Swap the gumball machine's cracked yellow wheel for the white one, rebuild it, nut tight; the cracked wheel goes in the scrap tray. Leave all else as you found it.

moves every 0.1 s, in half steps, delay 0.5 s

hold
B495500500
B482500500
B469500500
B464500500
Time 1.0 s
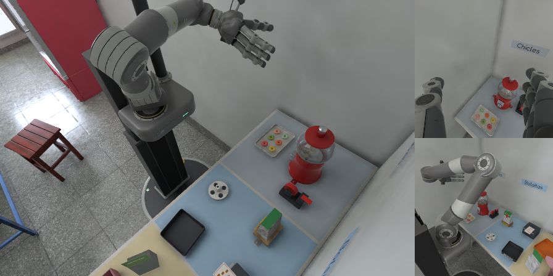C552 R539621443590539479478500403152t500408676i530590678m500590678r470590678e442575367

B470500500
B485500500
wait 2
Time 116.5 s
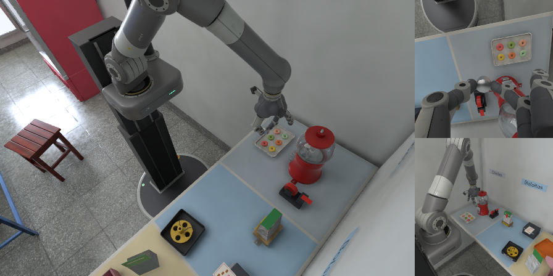C552 R543688400500600501580500560023t500475675i530601675m500521677r470599675e468557401

R586460471499440498500
R583468474500438500500
R568482479500442500500
R545500485499448498500
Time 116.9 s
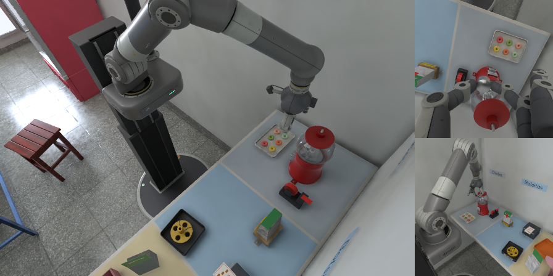C552 R563676394499600500544500590023t500475675i530601675m500521677r470599675e476566397

R525510492497458497500
R510510497499470498500
R504508499499484498500
R502504499
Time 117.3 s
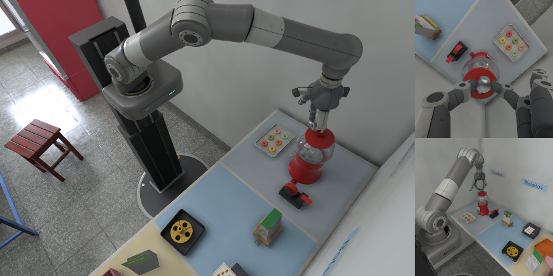C552 R581668388499600501499499600023t500475675i530601675m500521677r470599675e487580398

hold
hold
hold
R498510501
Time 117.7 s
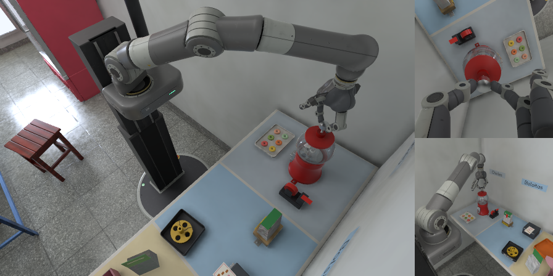C552 R586670386499600500471500596023t500475675i530601675m500521677r470599675e490585398

R498518501
R498518501
R500514500
R500510500
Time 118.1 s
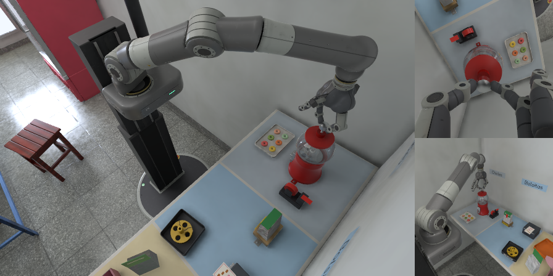C552 R586670386500600500470500596023t500475675i530601675m500521677r470599675e490585398

hold
hold
hold
R498500501
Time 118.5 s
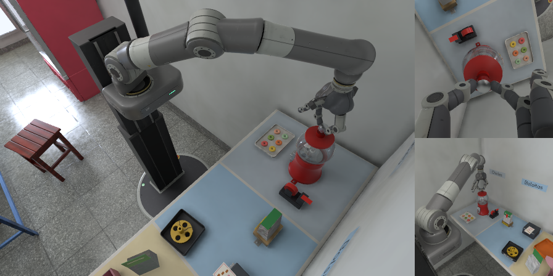C552 R586674386500600499470500596023t500475675i530601675m500521677r470599675e490585398

R500504500
R500506500
R499506498500506500500
R499504498500540500500e505496512
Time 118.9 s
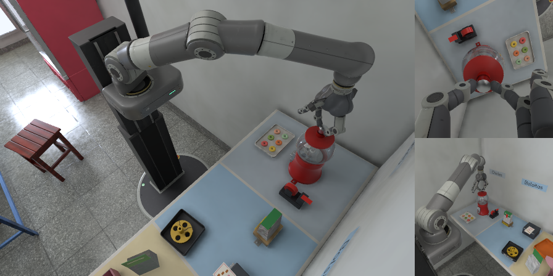C552 R586675386500600499471500596023t500475675i530601675m500521677r470599675e490586398

R499502498500578500500
R500502500500596500500
R500502500502602499500
R499502498502602499500
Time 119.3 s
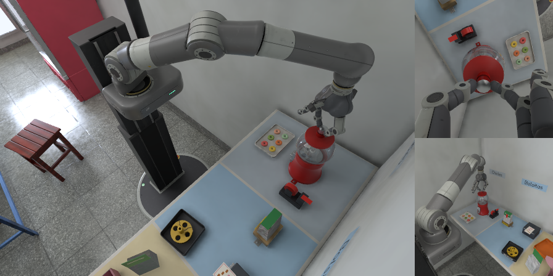C552 R586675386500600499471500596023t500475675i530601675m500521677r470599675e490586398

R499502498500602500500
R500502500500602500500
R500502500502602499500
R498502501502602499500
